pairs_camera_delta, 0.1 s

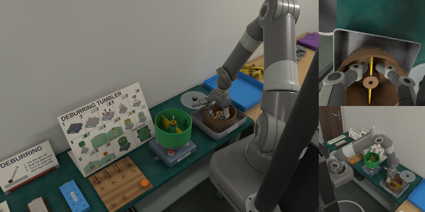R 297 56 1405, -5 74 67, -70 -51 50, 18, tips 0 -22 176, 30 125 157, 0 19 178, -30 124 157. Base. Camera 1812, -1 -77 -64

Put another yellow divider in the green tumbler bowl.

position x=+0 y=+0 z=+0 rotation rx=+0.2 ry=+0.0 rz=+0.0 grip=+1 thumb thumb_x=+0 thumb_y=+0 thumb_z=+0 index index_x=+0 index_y=-1 index_z=+0 middle middle_x=+0 middle_y=+0 middle_z=+0 ring ring_x=+0 ring_y=+0 ring_z=+0 | base forward=+0 left=+0 turn_left=+0.0
